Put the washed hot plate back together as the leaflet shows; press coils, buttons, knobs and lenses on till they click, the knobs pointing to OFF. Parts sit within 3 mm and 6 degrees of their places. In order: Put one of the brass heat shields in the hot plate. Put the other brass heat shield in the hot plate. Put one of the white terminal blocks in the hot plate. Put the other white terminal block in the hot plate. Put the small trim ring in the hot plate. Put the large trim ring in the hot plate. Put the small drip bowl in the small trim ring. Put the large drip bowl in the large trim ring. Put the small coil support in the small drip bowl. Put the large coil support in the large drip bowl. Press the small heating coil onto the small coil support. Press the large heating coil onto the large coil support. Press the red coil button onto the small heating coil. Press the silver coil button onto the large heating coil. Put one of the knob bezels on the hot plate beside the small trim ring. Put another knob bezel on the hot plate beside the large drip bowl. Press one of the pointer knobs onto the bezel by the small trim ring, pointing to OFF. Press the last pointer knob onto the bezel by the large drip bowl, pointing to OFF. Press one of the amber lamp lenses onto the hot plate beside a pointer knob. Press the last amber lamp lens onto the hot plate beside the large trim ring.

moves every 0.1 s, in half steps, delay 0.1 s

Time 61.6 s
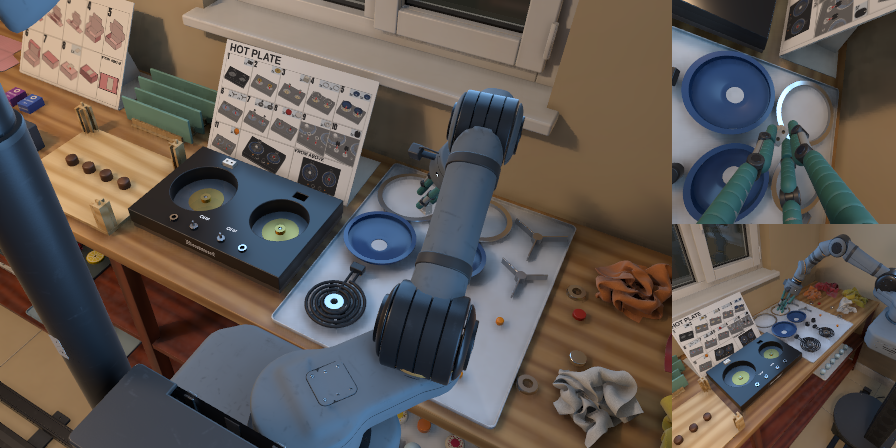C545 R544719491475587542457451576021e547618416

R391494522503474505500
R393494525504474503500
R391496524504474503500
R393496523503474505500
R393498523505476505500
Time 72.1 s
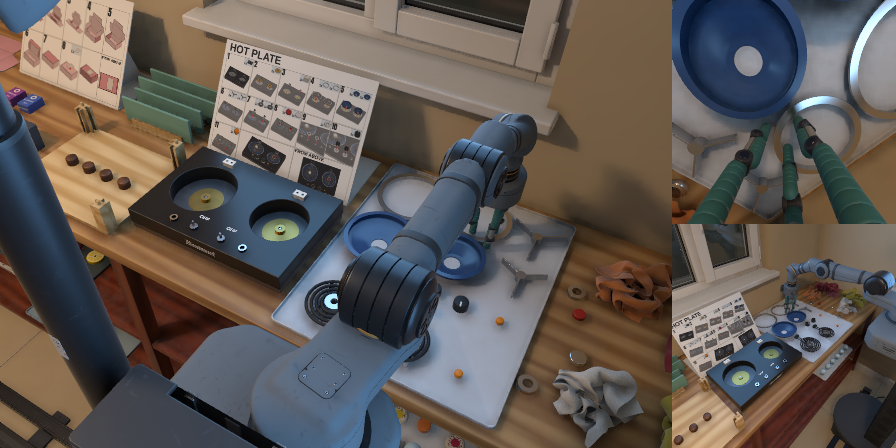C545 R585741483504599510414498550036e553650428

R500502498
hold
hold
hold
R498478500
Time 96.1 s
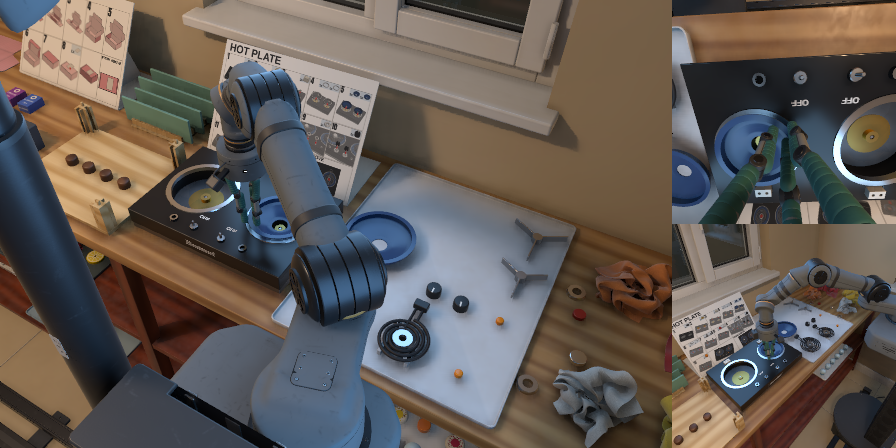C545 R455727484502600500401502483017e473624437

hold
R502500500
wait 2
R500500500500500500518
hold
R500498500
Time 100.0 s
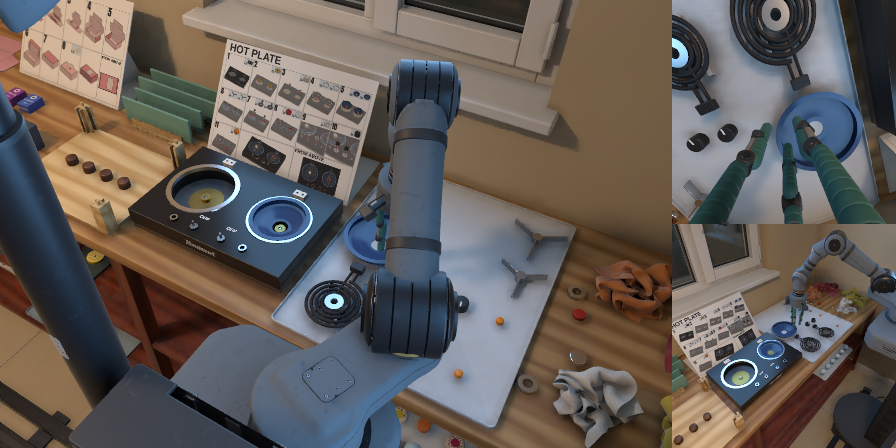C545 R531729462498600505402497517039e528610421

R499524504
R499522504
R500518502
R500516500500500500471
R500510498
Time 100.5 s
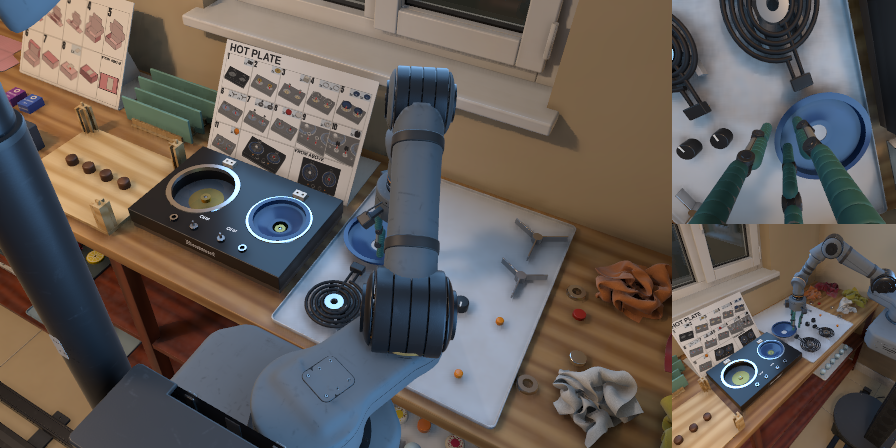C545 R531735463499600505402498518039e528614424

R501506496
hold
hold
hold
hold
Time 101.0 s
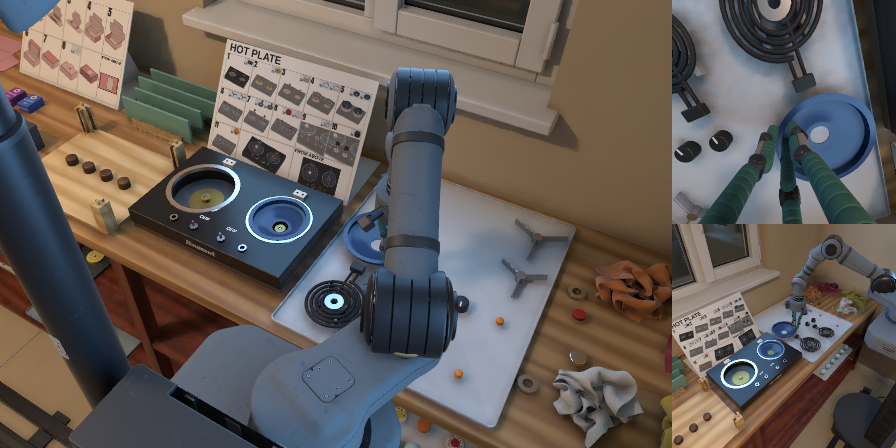C545 R531736462499600505402498518018e528615424

hold
hold
R500480500
R498458500
R484434501
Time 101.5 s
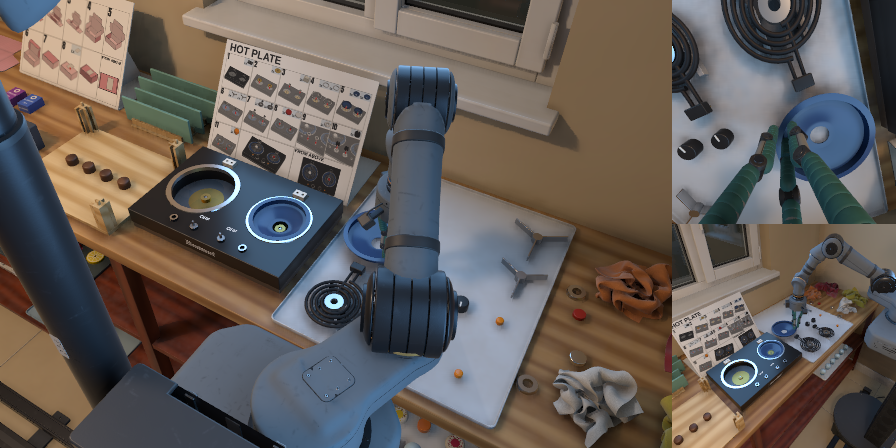C545 R531731463499600505402498518017e527611422

R465424503
R437432507
R416450511
R403464517
R402474520
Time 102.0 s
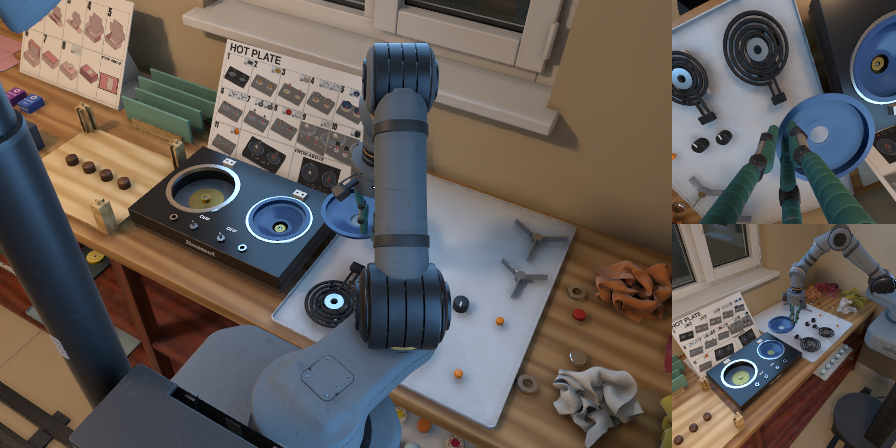C545 R514716465499600505402498518017e516601419

R399484524
R400488528
R400492530
R399496532502498502500
R401498533
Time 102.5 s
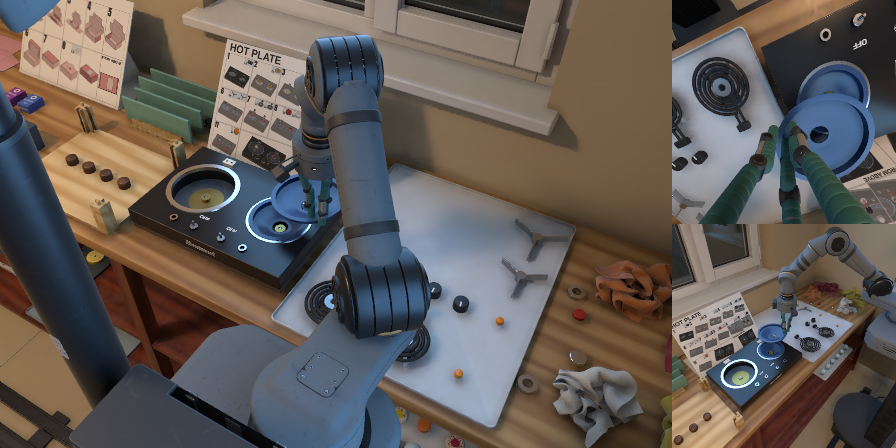C545 R486713473499600504402498518017e498603424

R403500533
R403502535
R404504537
R404504537
R404506539
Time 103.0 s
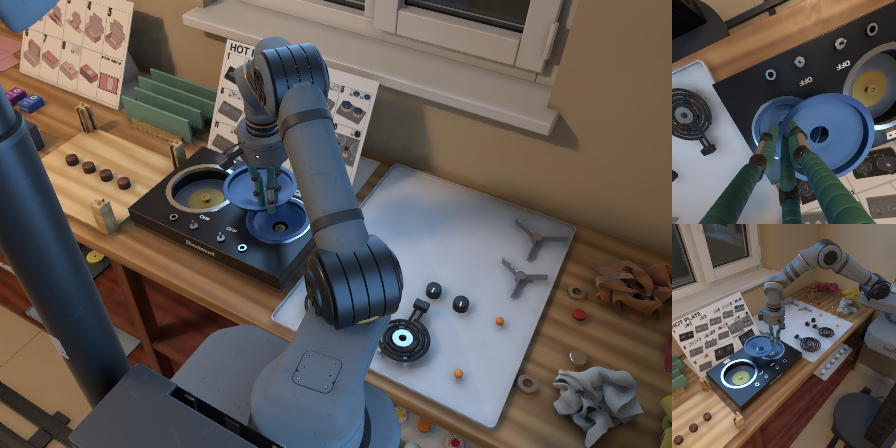C545 R463713482498600504402498518017e484609430

R404510539
R404514541
R408518542
R416520540
R437520530
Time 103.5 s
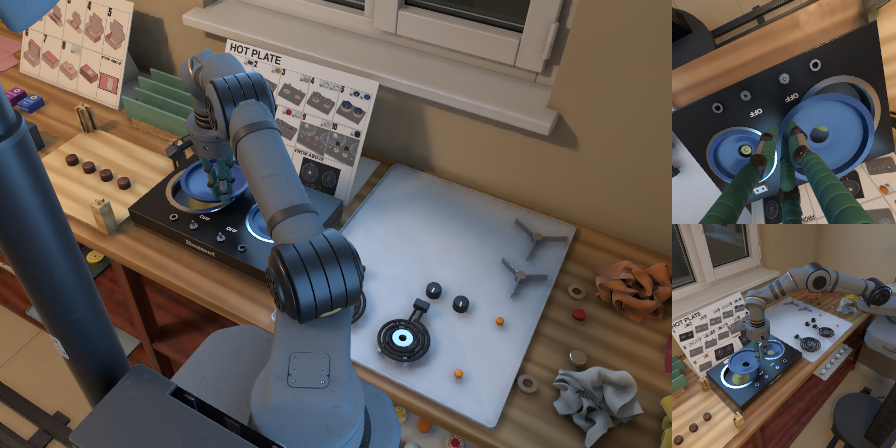C545 R435718493499600504402498518017e460629438

R459522522
R481520512
R492516507
R497510504
R500508502
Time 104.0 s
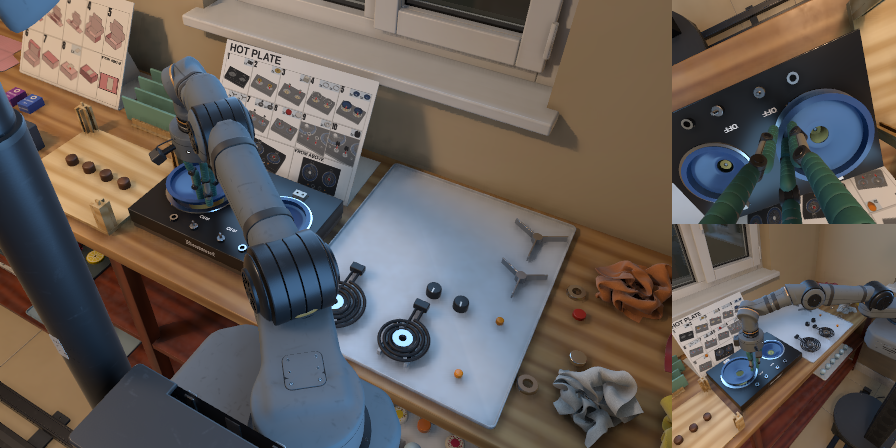C545 R430723496498600505402497518017e454638440

R500504500
hold
hold
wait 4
R500502502
R500504502502500500500
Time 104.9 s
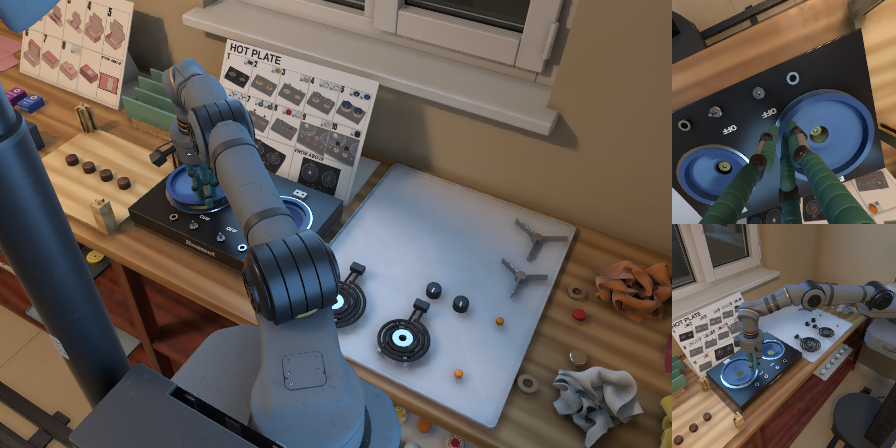C545 R430723496498600505402497518017e454638440

R502506502
R502506502504500501500
R502508502
R500506500500500500500
R498506502
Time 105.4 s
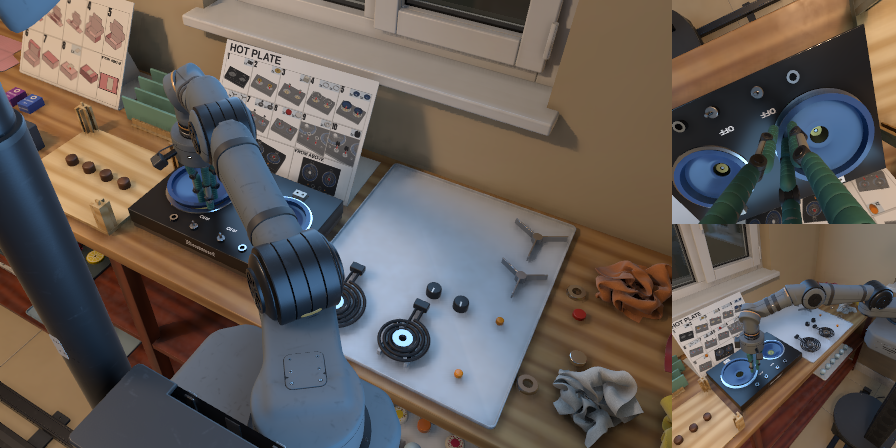C545 R430725497498600507402497518017e455638440

R498508502
R500508500
R502506500498500500500
R502506500
hold
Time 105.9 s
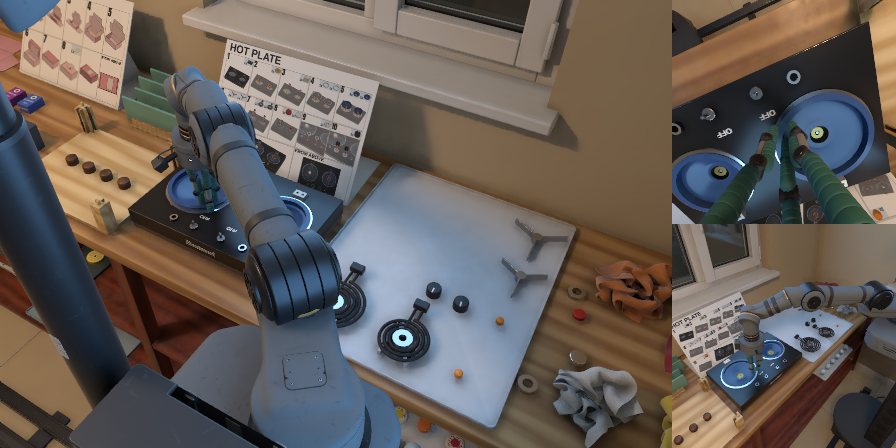C545 R430727497498600505402498517017e454641440

hold
hold
hold
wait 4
R498500502500500500518
hold
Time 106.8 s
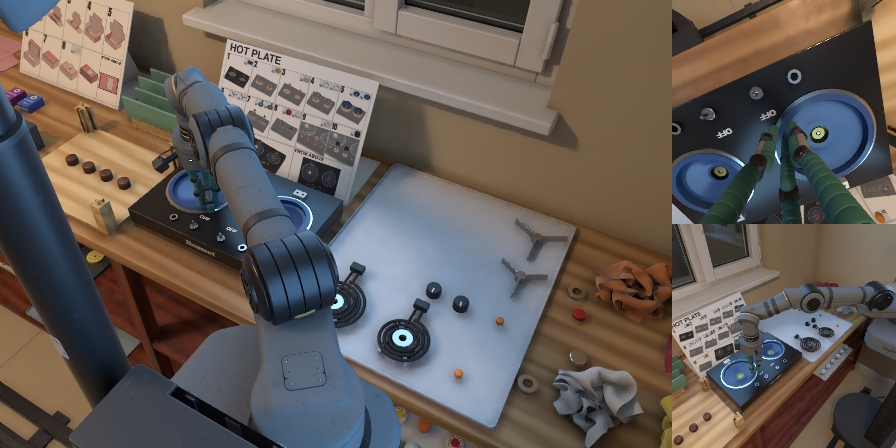C545 R430728497499600505402498517017e454641440

R500498502
hold
hold
R500500500
hold
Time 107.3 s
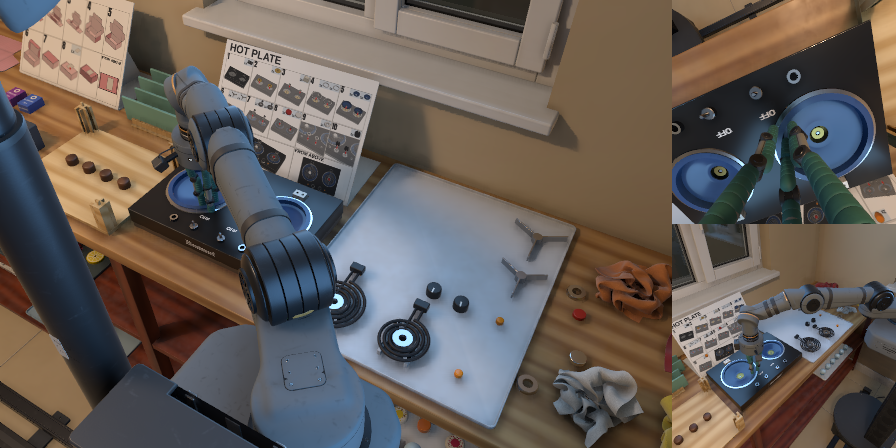C545 R430727497499600505402498517023e454641440

hold
hold
R500500500
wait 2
R513484497
R528470494500500500504
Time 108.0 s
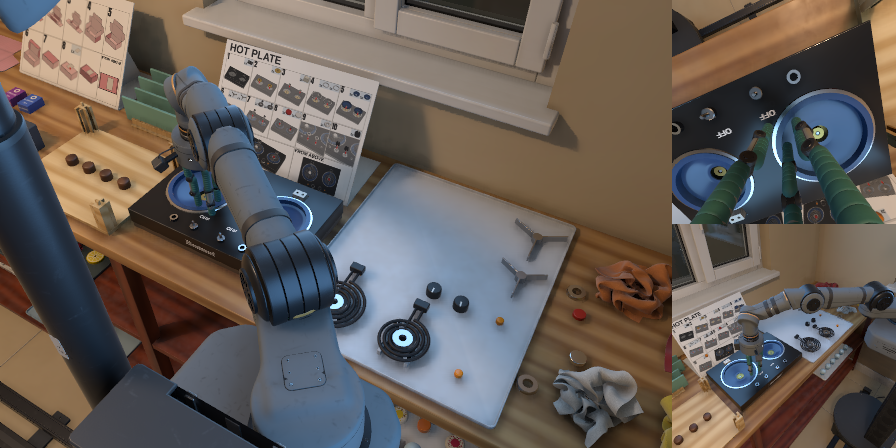C545 R430727497499600505402498517035e455639440

R558466486500498500500
R585474477
R601482476498498500500
R606488473498498500497
R606492473498496500500
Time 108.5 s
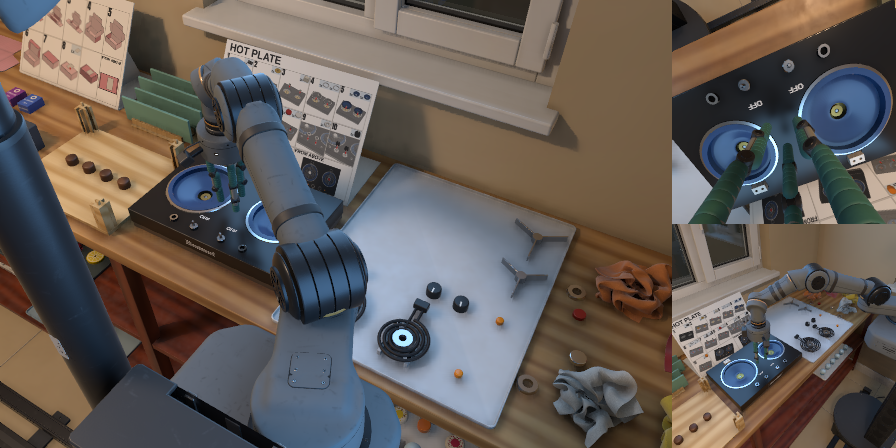C545 R450720492499600506401498516039e473621437

R604494473
R606496473496498499500
R606500473496498499500
R603502475498498500500
R604502473498498500500
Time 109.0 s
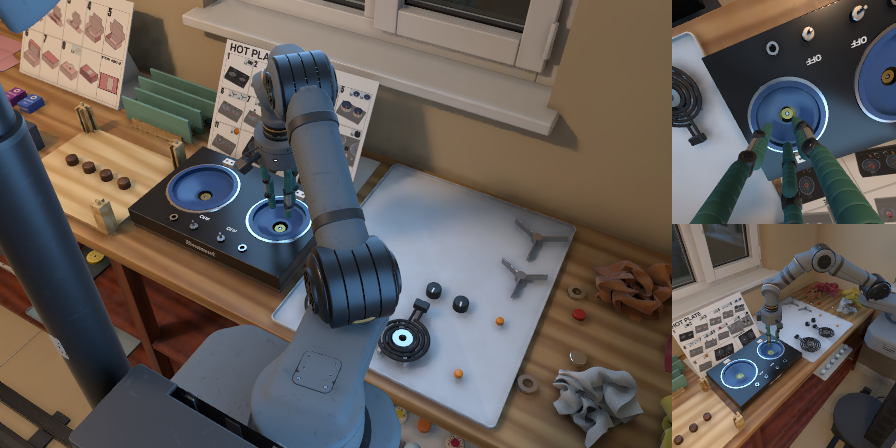C545 R476719485499600505401498513036e488613433

R605502475498498500500
R605502475498498500500
R606504473498496500500
R605506475
R605506475498498498500
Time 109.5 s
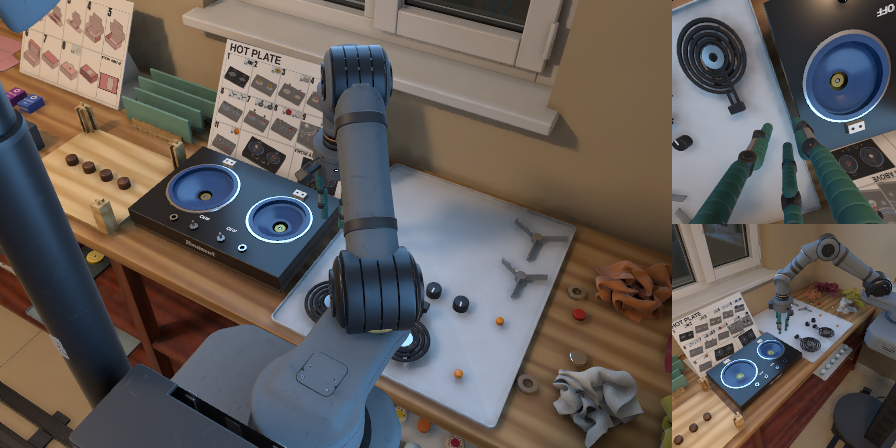C545 R507720477499600504401498510036e511608428

R604506473
R603508475498498500500
R605508475498496500500
R603508475
R603508475
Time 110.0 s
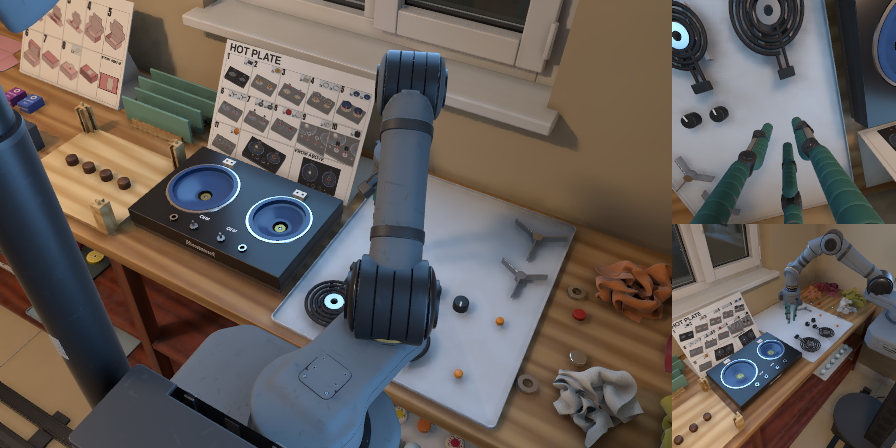C545 R536722470499600502400499507036e529609424

R605510475498498498500
R603510475498496498500
R606512473
R605512475500498500500
R603514475500498500500
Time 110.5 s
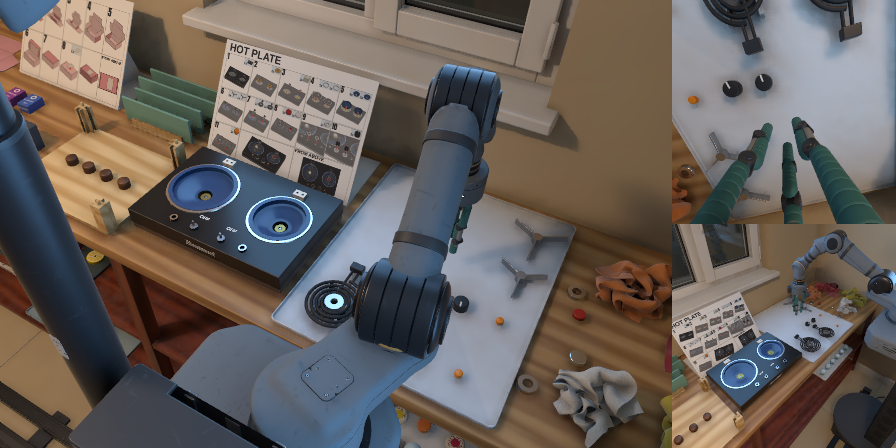C545 R564725462499600501400499505036e547614419

R603514475500498498500
R601516476500496498500
R599518476
R580516480
R558514487498498498500
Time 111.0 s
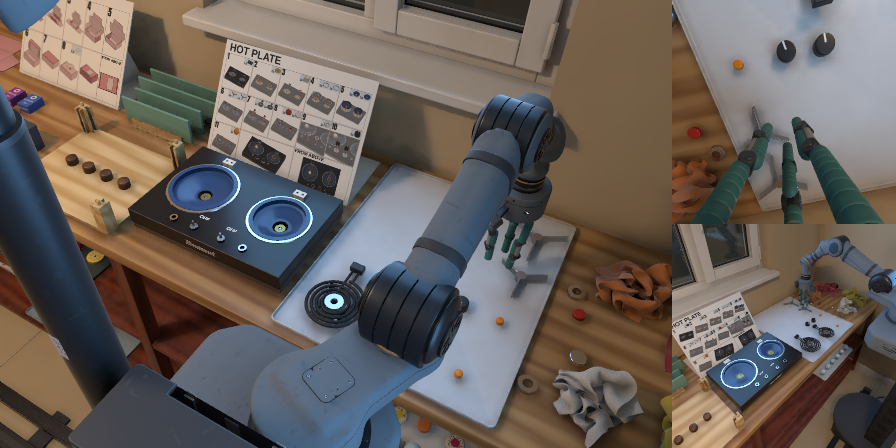C545 R591729455499600501400499503036e563625414

R536512493
R521510496
R513508499
R508506500
hold
